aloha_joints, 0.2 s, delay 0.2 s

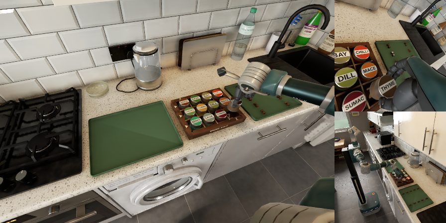R joints 107 86 -119 108 -130 71 -96, 475 -486 1026, -1 1 -100, 61 -79 -1, 45, tips 16 15 124, 24 76 126, 6 74 126, -10 43 56, -22 42 51. Torso joints 789. Base. Head -20 49. Camera 126 -33 1508, 62 -22 -75, -34 -94 0
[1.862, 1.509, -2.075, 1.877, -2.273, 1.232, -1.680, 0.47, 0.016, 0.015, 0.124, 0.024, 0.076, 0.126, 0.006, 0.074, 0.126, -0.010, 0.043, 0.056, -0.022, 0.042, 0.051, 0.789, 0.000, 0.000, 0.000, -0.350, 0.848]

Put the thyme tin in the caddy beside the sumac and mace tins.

[1.817, 1.485, -2.097, 1.859, -2.314, 1.201, -1.627, 0.31, 0.017, 0.034, 0.121, 0.023, 0.068, 0.124, 0.006, 0.063, 0.123, -0.010, 0.043, 0.056, -0.022, 0.042, 0.051, 0.789, 0.000, 0.000, 0.000, -0.350, 0.848]
